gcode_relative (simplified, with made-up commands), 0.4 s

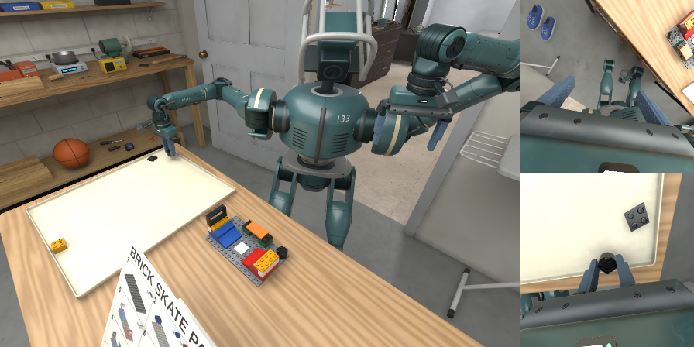R 80 -610 44, -1 1 -100, -41 -91 0, 31. L 296 192 321, 0 0 -100, 0 -100 0, 110. Base. Camera 891 1 626, -77 -20 -60, -25 97 0

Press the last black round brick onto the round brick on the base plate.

T1 G91 G1 X64.9 Y79.1 Z14.8 A-0.3 B0.0 C-5.5 S0.0
